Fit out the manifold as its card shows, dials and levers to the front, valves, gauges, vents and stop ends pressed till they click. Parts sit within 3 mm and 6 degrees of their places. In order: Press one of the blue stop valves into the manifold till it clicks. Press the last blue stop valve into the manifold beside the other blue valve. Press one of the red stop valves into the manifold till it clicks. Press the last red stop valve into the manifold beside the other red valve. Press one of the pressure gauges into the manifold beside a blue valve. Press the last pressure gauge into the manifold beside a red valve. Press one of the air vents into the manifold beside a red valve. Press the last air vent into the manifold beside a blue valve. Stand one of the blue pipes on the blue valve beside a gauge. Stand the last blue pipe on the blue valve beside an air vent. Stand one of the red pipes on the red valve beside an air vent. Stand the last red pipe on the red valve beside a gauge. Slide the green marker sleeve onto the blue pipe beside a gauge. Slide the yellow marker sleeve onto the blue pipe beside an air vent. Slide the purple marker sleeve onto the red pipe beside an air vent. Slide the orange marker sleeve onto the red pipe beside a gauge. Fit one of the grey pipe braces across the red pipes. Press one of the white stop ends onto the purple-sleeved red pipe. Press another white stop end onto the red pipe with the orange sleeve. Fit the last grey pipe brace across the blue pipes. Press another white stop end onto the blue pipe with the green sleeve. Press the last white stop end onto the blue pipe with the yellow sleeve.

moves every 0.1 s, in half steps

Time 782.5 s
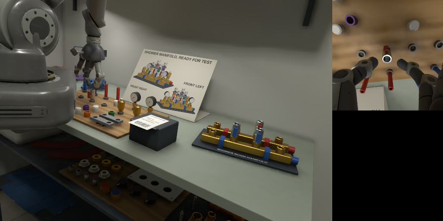C518 R422560513498600501427498568040t500467676i530621660m500531678r470621660e449431438

R502538500t500505500i500504497m500496500r500504497
R500526500t500504499i500503497m500495499r500503497
R500514498t500509497i500499500m500487496r500499500
R500506498t500506500i500502498m500494500r500502498
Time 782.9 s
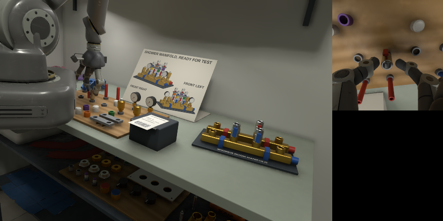C518 R422566513498600501427498568031t500471675i530623659m500525677r470623658e449434441

hold
Rt500506499i500499501m500492498r500499501
Rt500515495i500493506m500478491r500493506
R500498500t500520492m500470487
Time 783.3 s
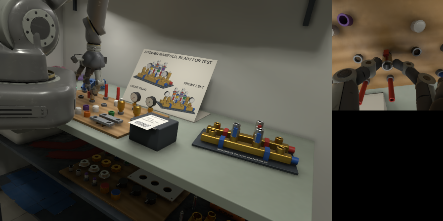C518 R422567513498600502427498568020t500476675i530622659m500519676r470622659e449434441

Ri500492506m500473488r500492506
Rt500519492i500492506r500492506
Ri500492506r500492506
R500496500i500492505r500492505
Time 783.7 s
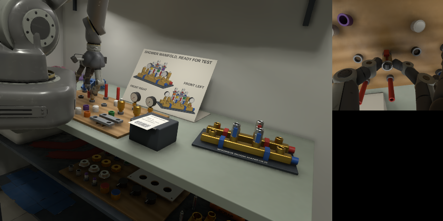C518 R422567513498600502427498568018t500477675i530613666m500519676r470614666e449434441

R500482500i500492505r500492505
R502462498t500519493i500492505r500492505
R511438494i500492505r500492505
R522422489i500493504r500492504
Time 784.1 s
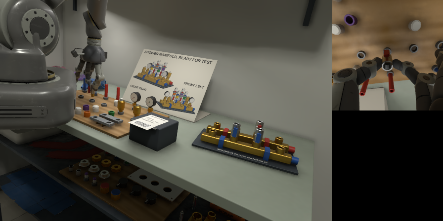C518 R423559513498600502427497568018t500477675i530603673m500519676r470603673e449430436

R546424477
R570438467500498500500
R585456461i500498501m500473488r500497501
R594470459498498500500
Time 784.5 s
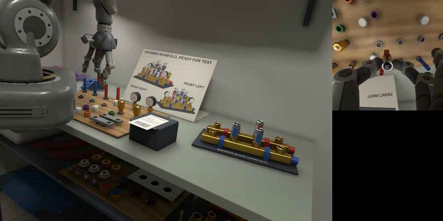C518 R437545506498600503426497567018t500478675i530599675m500519676r470597675e452422422

R596480457498498500500
R597488455498496500500
R597492455
R596496457498498500500
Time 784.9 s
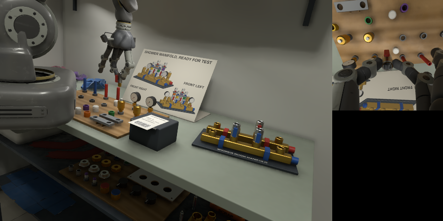C518 R458541496498600502424497565018t500478675i530598676m500519677r470595676e456418412

R596498457498496500500
R596498457
R597498455500496500500
R597498455500496500500
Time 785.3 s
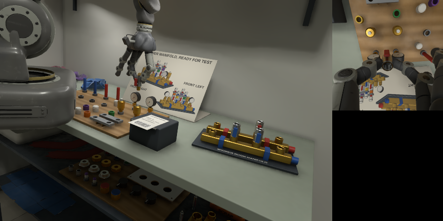C518 R480541487498600502422497563018t500478675i530598676m500519677r470595676e461418405

R599498455498496500500
R598498457
R596498457500496500500
R595498455500496500500
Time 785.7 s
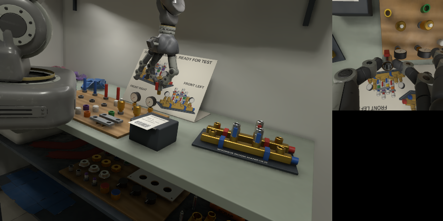C518 R501541477497600502420497561018t500478675i530598676m500519677r470595676e468419400

R597498455
R598498457498496500500
R596498457
R597498455500496500500
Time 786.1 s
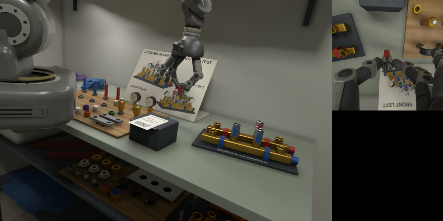C518 R523540467496600501419497558018t500478675i530598676m500519677r470595676e476423396

R597498455
R596498457500498498500
R596500457498496498500
R594504457
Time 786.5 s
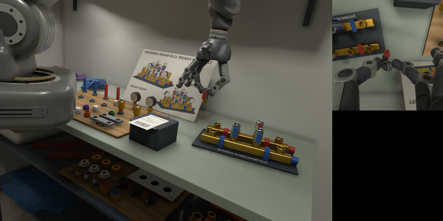C518 R544540457496600501417497556018t500478675i530598676m500519677r470595676e485428393

R596510457500498500500
R594518457500498500500
R588530460500498498500
R575542466500498498500
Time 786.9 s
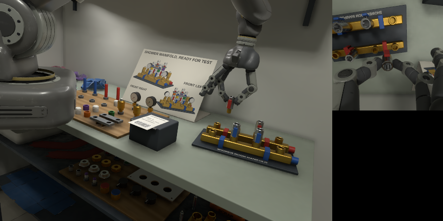C518 R565544448496600501416496554018t500478675i530598676m500519677r470595676e496438392

R548546478e538540492
R522542491
R504524499
hold
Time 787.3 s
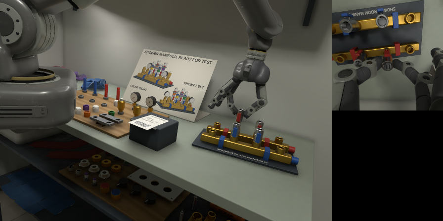C518 R572553445496600500416496554018t500478675i530598676m500519677r470595676e502444391

R498500500
hold
R500500500500498500500
R498502500500490500500
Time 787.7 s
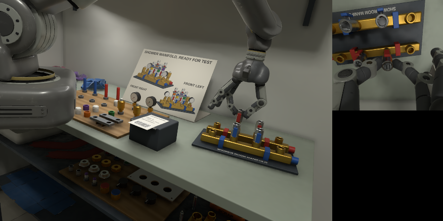C518 R572553445496600500416497554018t500478675i530598676m500519677r470595676e502444391

R498508498500484500500
R498510498
R500510500500496500500
R500510500
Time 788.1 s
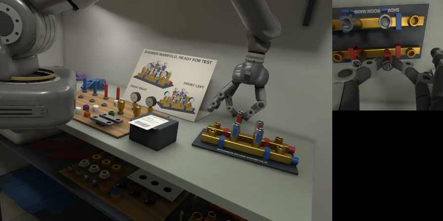C518 R572555444496600500412497547018t500478675i530598676m500519677r470595676e502445390

R500510500
R500510500
R500512500
R500514500
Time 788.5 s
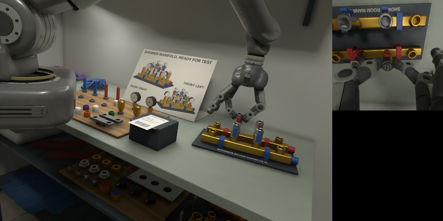C518 R572557444496600500412497547018t500478675i530598676m500519676r470595676e503446390

R498514500
R498512500
R500516500
R500520500
